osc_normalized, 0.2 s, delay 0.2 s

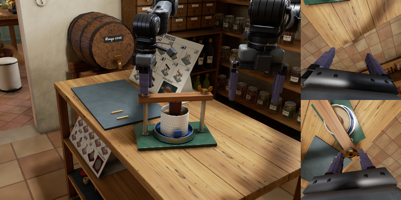R 360 -62 1024, 0 0 -100, 86 52 -1, 49. L 379 319 1111, 0 0 -100, -57 82 0, 94. Base. Camera 1065 595 1399, -68 -61 -40, -67 74 1

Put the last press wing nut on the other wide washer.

[0.001, 0.001, 0.006, 0.000, 0.000, -0.007, -0.36, 0.000, 0.000, 0.000, 0.000, 0.000, 0.000, -1.00, 0.000, 0.000, 0.000]
